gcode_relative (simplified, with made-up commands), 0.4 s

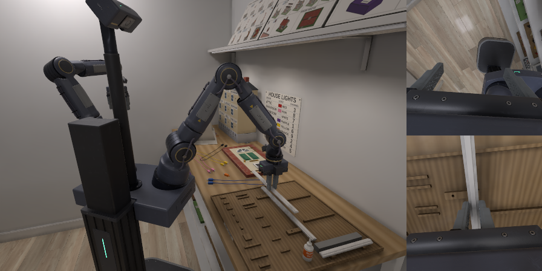R 184 -567 948, 0 0 -100, 58 -82 0, 17. L 322 310 1231, 0 0 -100, 0 -100 0, 110. Base. Camera -693 -589 1471, 89 34 -32, 34 -94 -3

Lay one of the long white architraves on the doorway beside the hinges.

T1 G91 G1 X93.1 Y18.0 Z0.0 A0.0 B0.0 C0.0 S0.0
T2 G91 G1 X0.4 Y0.0 Z-0.1
